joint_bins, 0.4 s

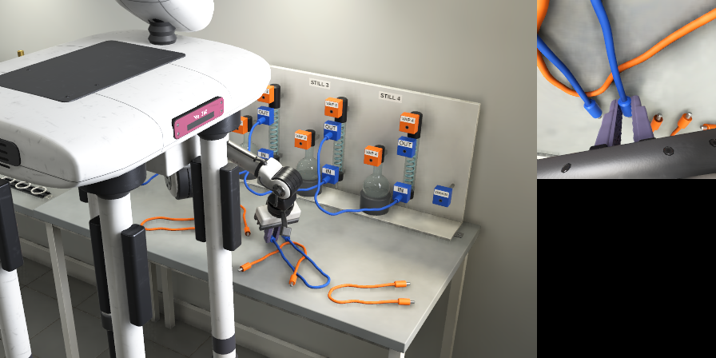R joints -52 91 116 139 -57 -92 -146, 575 -4 25, 23 32 -92, -82 58 0, 14. Torso joints 678. Base. Camera -819 -816 999, 77 46 -44, 51 -86 1

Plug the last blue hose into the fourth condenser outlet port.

101 145 71 133 62 133 162 0 127 128 128 128
